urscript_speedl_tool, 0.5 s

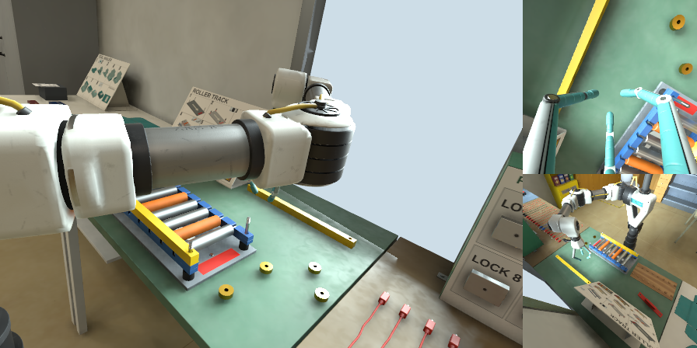R 73 362 740, -1 100 -2, -69 -2 -73, 49, tips 0 -31 199, 26 15 200, -27 16 200. Base. Camera 453, 6 38 92, 99 -16 0

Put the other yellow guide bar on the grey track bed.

speedl(in_tool([0.057, -0.158, 0.031, 0.01, -0.01, -0.04]), a=5)
rq_move(183)
set_thumb([0.000, 0.000, 0.000])
set_index([0.000, 0.000, 0.000])
set_middle([0.000, 0.000, 0.000])
set_base([0.000, 0.000, 0.000])
